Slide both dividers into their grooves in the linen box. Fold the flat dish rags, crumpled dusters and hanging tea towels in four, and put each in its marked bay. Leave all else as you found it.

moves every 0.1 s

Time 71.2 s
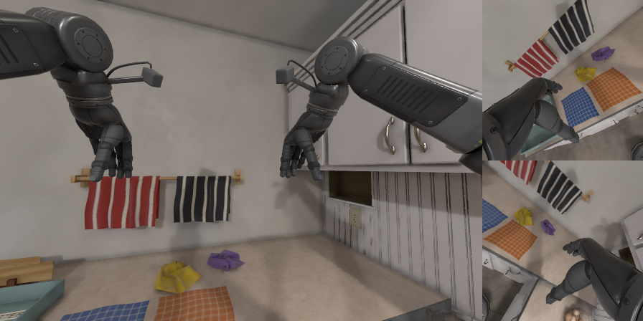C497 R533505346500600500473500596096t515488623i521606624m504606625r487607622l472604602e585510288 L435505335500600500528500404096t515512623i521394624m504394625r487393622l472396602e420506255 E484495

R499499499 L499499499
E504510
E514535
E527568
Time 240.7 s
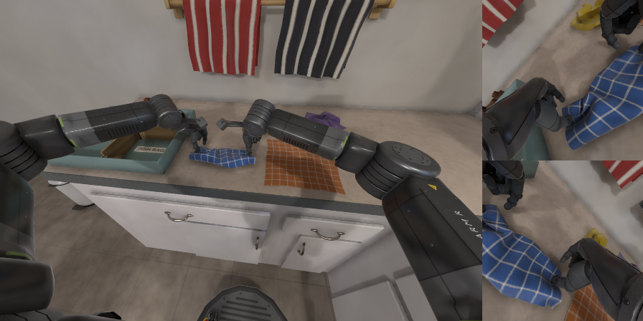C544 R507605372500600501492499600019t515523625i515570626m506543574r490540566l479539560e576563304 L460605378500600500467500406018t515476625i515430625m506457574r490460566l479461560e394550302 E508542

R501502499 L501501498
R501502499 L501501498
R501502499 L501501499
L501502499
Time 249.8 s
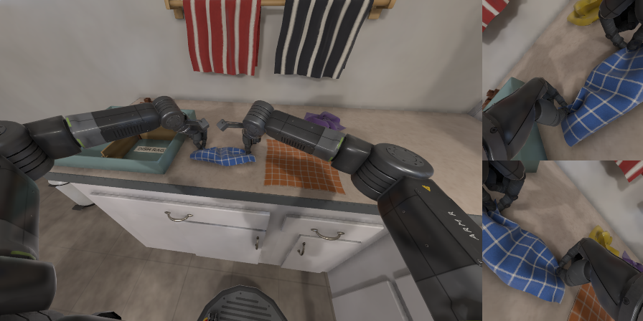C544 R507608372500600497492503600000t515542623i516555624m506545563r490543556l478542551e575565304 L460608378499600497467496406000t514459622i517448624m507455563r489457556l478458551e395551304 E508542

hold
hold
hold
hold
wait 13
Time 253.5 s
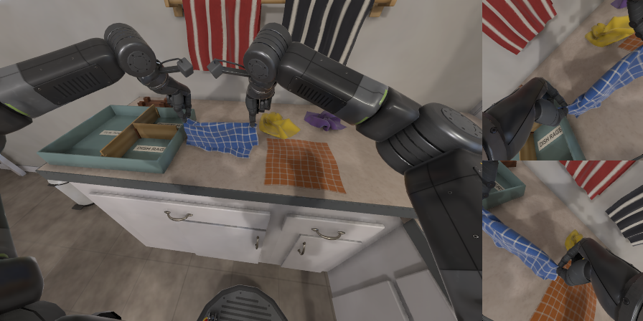C544 R510570361500600496501504600000t515542623i517555624m506545563r490543556l478542551e577544303 L456570368499600497477497403000t514459622i517448624m507455562r489457556l478458551e391537296 E508542

hold
hold
hold
hold
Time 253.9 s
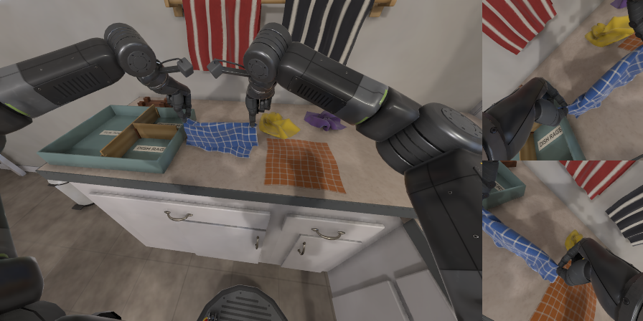C544 R510570361500600496501503600000t515542623i517555624m506545563r490543556l478542551e577544303 L456570368499600497477497403000t514459622i517448624m507455562r489457556l478458551e391537296 E508542

hold
hold
hold
hold
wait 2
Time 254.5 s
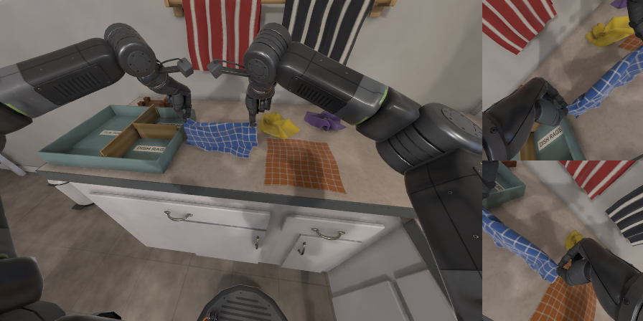C544 R510570361500600496501504600000t515542623i517555624m506545563r490543556l478542551e577544303 L456570368499600497477497403000t514459622i517448624m507455562r489457556l478458551e391537296 E508542

hold
hold
R500496493501501500500 L500496492501500499500
R500493486 L499492485
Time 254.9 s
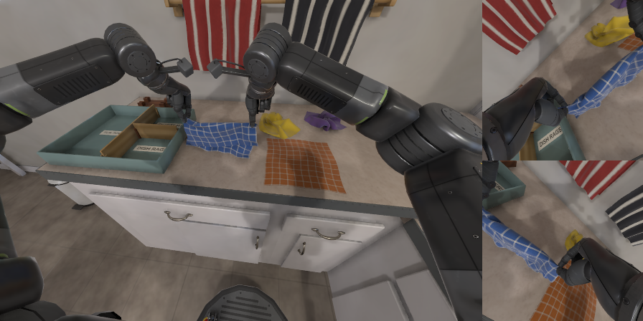C544 R509570361500600497501503600000t515542623i517555624m506545563r490543556l478542551e577544303 L456570367499600497477497403000t514459622i517448624m507455562r489457556l478458551e391537296 E508542

R499489477502501500500 L498489477502499499500
R498488470502500500500 L498487471
R497489466502500500500e509489495 L497489467501500500500
R497491464e510482493 L496490465501500500500
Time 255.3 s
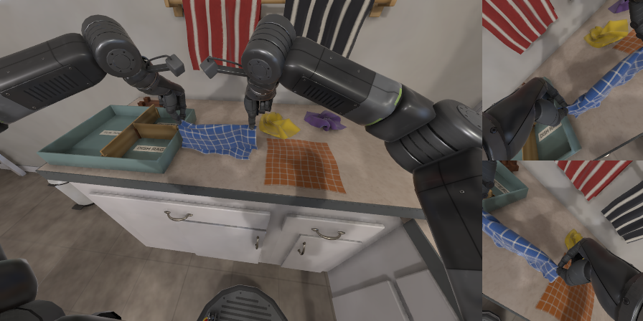C544 R508566351500600500502500600000t515542623i517555624m506545563r490543556l478542551e580542302 L454566358500600499478499402000t514459622i517448624m507455562r489457556l478458551e386537291 E508542

R497493464e509482493 L496493464
R497495463e505490496 L497495462
R496498460e503489496 L497498460499501500500
R496501458499500500500e504484494 L496501458498501500500
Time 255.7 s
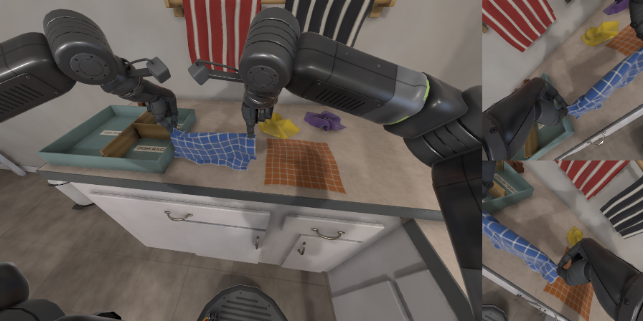C544 R507564337500600500502500600000t515542623i517555624m506545563r490543556l478542551e582537300 L453564344500600500478500402000t514459622i517448624m507455562r489457556l478458551e380538284 E508542

R496505458497500500500e503481493 L496505458497500501500
R496506461496500500500e502481493 L496506461496500501500
R497511470496500500500e499488496 L498511470496500501500
R498516480496500500500e499499500 L499516480496500501500
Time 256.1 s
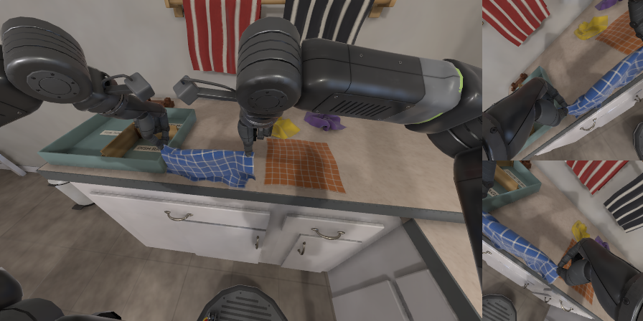C544 R505567323500600497502503600000t515542623i517555624m506545563r490543556l478542551e583530297 L451567329500600496478496403000t514459622i517448624m507455562r489457556l478458551e376540278 E508542

R499526489495500500500e500510504 L500526489496500501500
R501533496495500501500 L501533496495500501500
R502532506495500501500 L502532507495500501500
R503526517494500500500 L504526517494500501500
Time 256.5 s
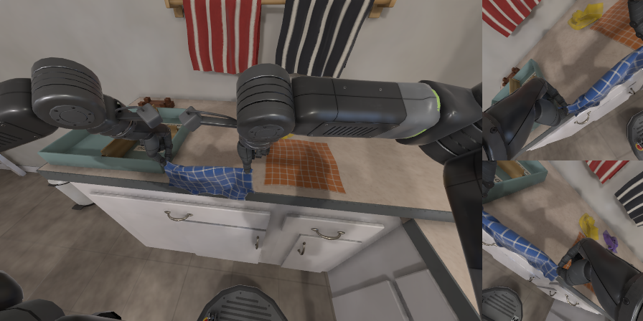C544 R505577320500600491502509600000t515542623i517555624m506545563r490543556l478542551e584536299 L451577326498600491478491403000t514459622i517448624m507455562r489457556l478458551e375544277 E508542

R505520529493500500500 L505519529493500502500e512496520
R506518537492500500500 L506517536492500502500
R507516539492500500500 L506515539493500502500
R506515537492500500500 L506515537493500502500
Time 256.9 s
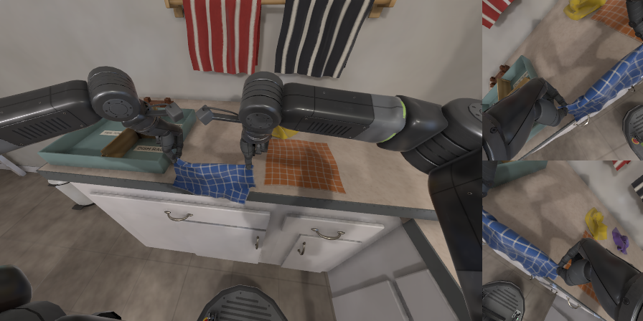C544 R506586333500598480502520598000t515542623i517555624m506545563r490543556l478542551e583542301 L452586339496598480478480405000t513459622i517448624m507455562r489457556l478458551e381542286 E508542

R505513535493500501500 L505513535494500502500
R505512534494500501500 L505512534494500501500
R506512534494500501500 L505512534494500501500
R505511534494500500500e484506505 L505512534494500502500e525497524
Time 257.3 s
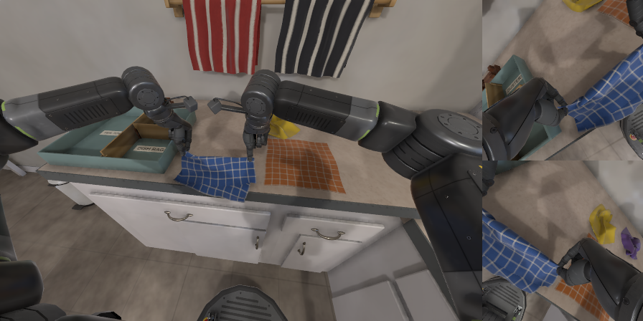C544 R508591344499596471502529596000t515542623i517555624m506545563r490543556l478542551e580547302 L454591351494596472478471407000t513459622i517448624m507455562r489457556l478458551e389543296 E508542

R505512535494501500500 L506512534494500502500
R505512535495500500500 L505511535495500502500
R505512534495500500500 L505512534495500501500
R505511533495500500500 L505511534495500501500
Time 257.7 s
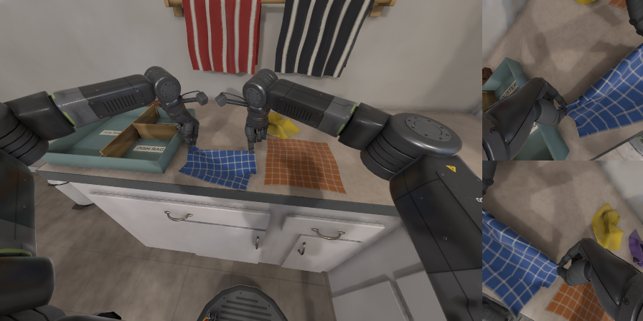C544 R510596360499592462502538592000t515543623i517555624m506545563r490543556l478542551e571550304 L455596366492592463479462410000t513459622i517448624m507455562r489457556l478458551e400543305 E508542

R505512533496500500500 L505512533496500501500
R505513533497500501500 L505513533497500501500
R505513531 L505513530
R505512527 L505511527
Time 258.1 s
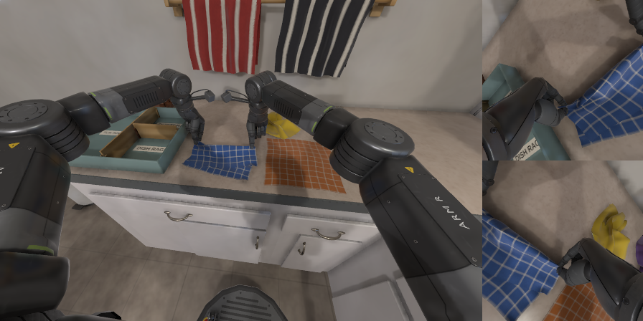C544 R511601372499590457501543590000t515543623i517555624m506545563r490543556l478542551e557553306 L457602379491590458479457412000t513458622i517448624m507455562r489457556l478458551e412546313 E508542

R504509520 L504508520
R502505514 L503505513
R502503508e452499491 L502504508
Re465499492 L501502504
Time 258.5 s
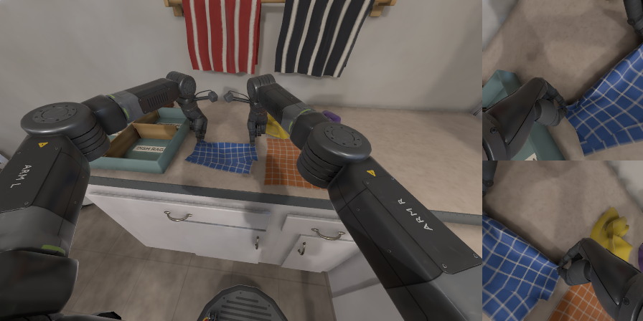C544 R512605379498590457501543590000t515543623i517555624m506545563r490543556l478542551e539553304 L458605385491590458479457412000t513458622i517448624m507455562r489457556l478458551e418549316 E508542

R502500499
hold
L502498499
hold
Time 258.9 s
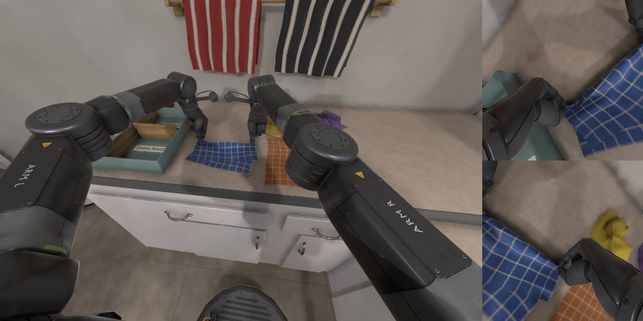C544 R512605380499591458501542591000t515543623i517555624m506545563r490543556l478542551e536553303 L458605386491590458479457412000t513458622i517448624m507455562r489457556l478458551e419549316 E508542

hold
hold
hold
hold
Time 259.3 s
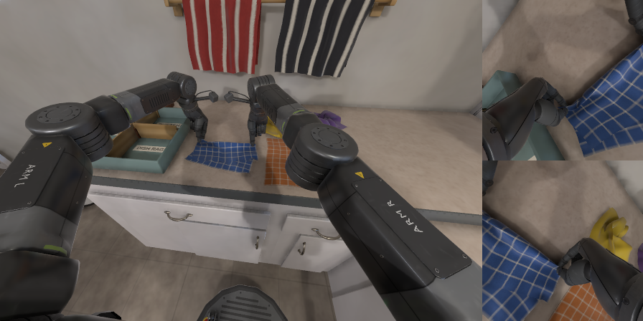C544 R512605380499591458502542591000t515543623i517555624m506545563r490543556l478542551e536553303 L458605386491591458479458412000t513458622i517448624m507455562r489457556l478458551e419549316 E508542

hold
hold
hold
hold
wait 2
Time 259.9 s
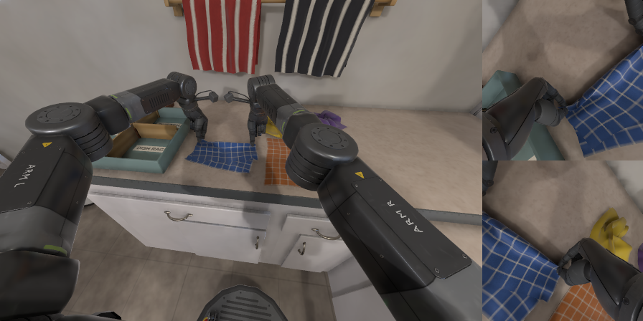C544 R512605380499591458502542591000t515543623i517555624m506545563r490543556l478542551e536553303 L458605386491591458479457412000t513458622i517448624m507455562r489457556l478458551e419549316 E508542

R501499496500501500500e504501501
R501500494499502499500e509501502
R501501492498503499500e513502503
R501502490497504500500e516503503
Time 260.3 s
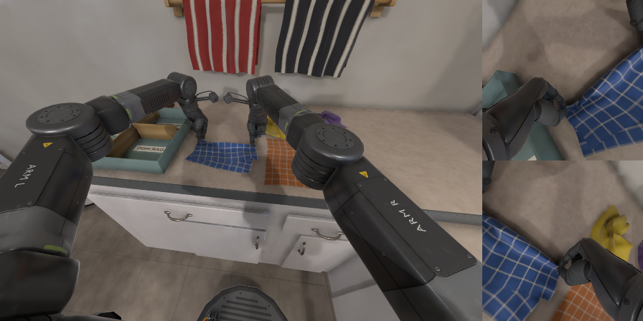C544 R512606379499590456505544590000t515543623i517555624m506545563r490543556l478542551e539553304 L458605386491591458479457412000t513458622i517448624m507455562r489457556l478458551e419549316 E508542

R500501489497504500500
R500500489497504500500
R500500488497504500500
R500499488498504501500
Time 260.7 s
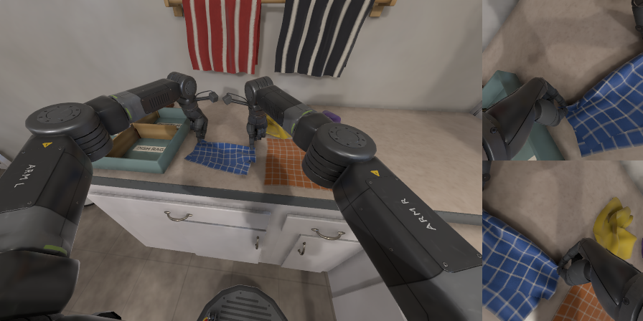C544 R511606375496588453509547588000t515543623i517555624m506545563r490543556l478542551e545554305 L458605386491591458479458412000t513458622i517448624m507455562r489457556l478458551e419549316 E508542

R500499488498504501500
R500499489498504501500
R499499491498504500500
R500499493
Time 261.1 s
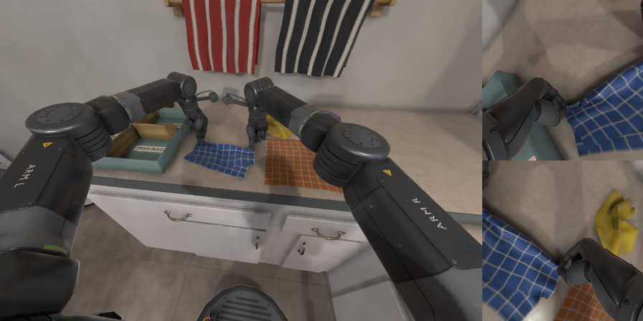C544 R511606372493587451514549586000t515543623i517555624m506545563r490543556l478542551e551555306 L458605386491591458479457412000t513458622i517448624m507455562r489457556l478458551e419549316 E508542

R500499495499501500500
R501499497
hold
hold
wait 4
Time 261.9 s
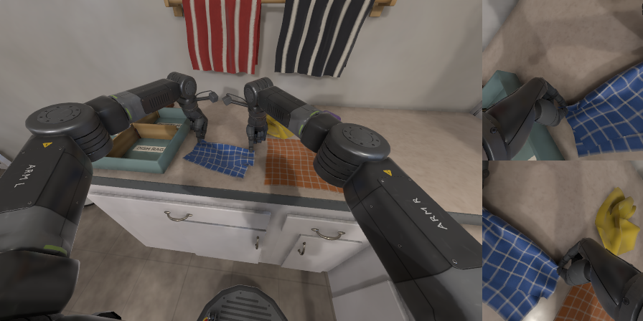C544 R510606372493587451514550585000t515543623i517555624m506545563r490543556l478542551e551555306 L458605386491591458479457412000t513458622i517448624m507455562r489457556l478458551e419549316 E508542

hold
R501499497
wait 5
Lt508464479
Lt506473487i505526485m500500502r500501501l501500501
Lt504494497i501505496m499501507r501502504l501501503
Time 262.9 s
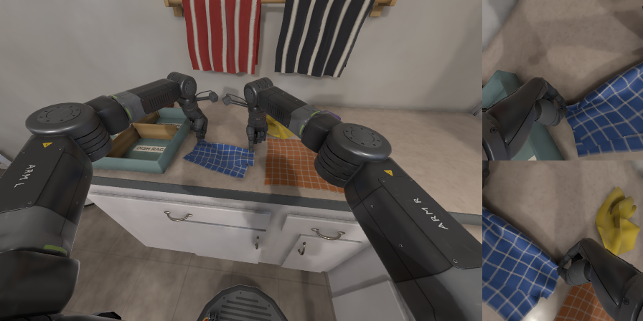C544 R510606371493587451514550585000t515543623i517555624m506545563r490543556l478542551e551555306 L458605386491591458479457412000t513458622i517448624m507455563r490457556l478458551e419549316 E508542

Lt502512502i498488502r501503507l501503506
Lt503516502i498485502m499501509r500502508l500502505
Lt503517502i498484502l500501503
Lt501509501i499492501m500501503l500500502
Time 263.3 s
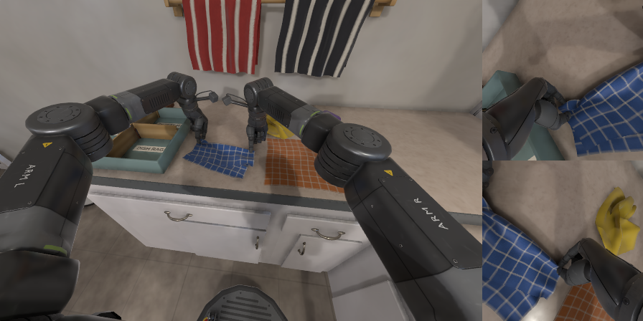C544 R510606371493587451514550585000t515543623i517555624m506545563r490543556l478542551e551555306 L458605386491591458479458412011t515472624i515434626m506457573r490460565l478461557e419549316 E508542

Lt500502500i500498500m500500502
Li499500500r500500501l501500502
Lt499498500m500499501
Ll501500502
Ll500500501
L501498499t500501500i500499500
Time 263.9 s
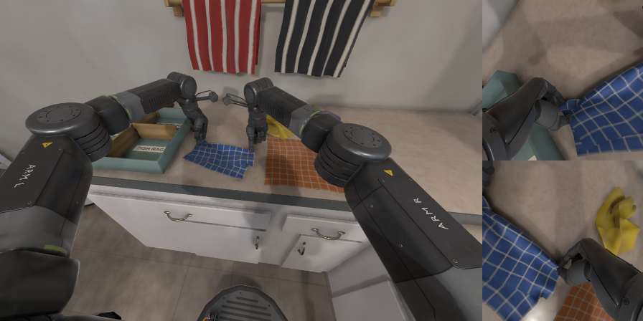C544 R510606371493587451514550585000t515543623i517555624m506545563r490543556l478542551e551555306 L458605386491591458479458412013t515473624i515433625m506456574r490460566l479461559e419549316 E508542

L501493500503500500500t500501500
R501498499 L501487501506500499500t500502500i500498500e493490496
R501497498 L501479501510500498500e485488492
L500475499512500498500t501500500i499500500
